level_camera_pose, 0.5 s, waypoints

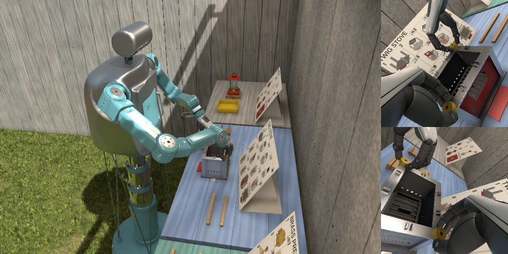R 145 936 1320, 0 100 -1, 61 1 79, 18, tips 14 31 123, 24 64 125, 7 64 125. L 64 936 1495, 0 100 1, -85 0 53, 18, tips 17 -31 124, 23 -63 125, 6 -64 125. Base. Camera 1073, -2 50 87, 100 3 0
R536734580500600499561501579018t500500500i500500500m500500500 L516734624500600501415500553018t500500500i500500500m500500500 B500500500

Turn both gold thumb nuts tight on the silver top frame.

R536734580499600500600501493003t502513496i499494498m500495498 L516734624500600500498500600003t500487496i499505499m500507497
